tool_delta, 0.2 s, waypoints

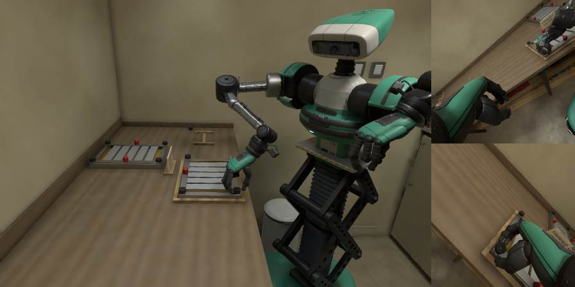R 92 524 858, 1 100 -1, -97 1 -26, 32, tips 14 23 124, 24 70 126, 6 70 125, -10 41 59, -22 41 53. L 365 288 589, 1 100 1, 100 -1 4, 16, tips 15 -31 125, 23 -61 126, 7 -62 126, -10 -40 66, -21 -39 59. Base. Camera 573, 1 38 93, 100 -3 0

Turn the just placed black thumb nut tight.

R500500500500499396502t500499500i499501500m501501500r500499505l501499505 L500500500500500500501t500500500i500501499m500501499r500500500l501500498 B501500500
